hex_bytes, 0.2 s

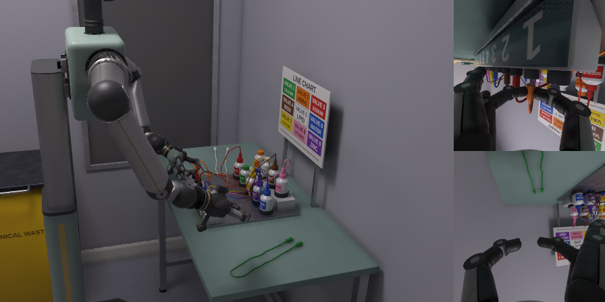R 73 765 1350, 75 47 46, -53 1 85, 24, tips 0 -22 129, 23 99 132, 0 20 131, -23 102 129. L -101 907 1933, 79 34 -51, 55 -2 84, 6, tips 0 15 128, 23 -78 145, 0 -9 132, -23 -78 145. Base. Camera 993, 1 39 92, 100 -3 0

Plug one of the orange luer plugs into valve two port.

800800800800800800CFA80080080080080080080080080080080080082F804805800800800FFF800800800800800800800800800800800800800800800
